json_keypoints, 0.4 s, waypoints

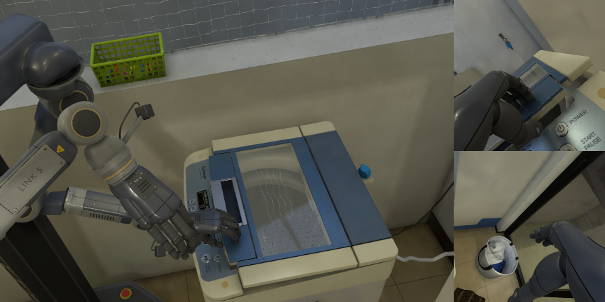R 487 82 1288, 0 0 -100, 100 0 0, 96, tips 15 -12 123, 21 106 124, 4 106 125, -13 107 122, -28 104 102. L 419 305 889, 41 29 -86, -71 -49 -50, 37, tips 15 -21 124, 21 -72 125, 4 -74 125, -12 -73 122, -27 -75 109. Camera 876 -195 1929, -45 54 -71, 82 57 -8
{"right": {"points": [487.8, 82.3, 1408.3, 429.4, 82.2, 1288.5, 545.4, 82.1, 1288.1], "thumb": [14.9, -12.0, 123.1], "index": [21.1, 105.6, 124.2], "middle": [3.9, 106.3, 125.3], "ring": [-12.6, 106.7, 121.6], "little": [-28.2, 104.3, 102.2]}, "left": {"points": [369.3, 270.3, 993.0, 398.4, 291.3, 875.0, 438.7, 319.2, 903.5], "thumb": [14.7, -21.2, 124.1], "index": [20.7, -72.3, 125.2], "middle": [4.1, -73.6, 125.3], "ring": [-12.1, -72.6, 121.6], "little": [-27.2, -74.9, 109.2]}}

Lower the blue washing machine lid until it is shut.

{"right": {"points": [487.2, 81.7, 1408.6, 428.8, 81.4, 1288.9, 544.8, 81.4, 1288.4]}, "left": {"points": [397.8, 289.6, 1016.0, 402.0, 292.9, 892.6, 448.3, 325.1, 909.0], "thumb": [14.7, -20.2, 124.1], "index": [20.7, -74.4, 125.9], "middle": [4.1, -73.9, 125.4], "ring": [-12.1, -74.2, 121.6], "little": [-27.3, -76.3, 109.1]}}
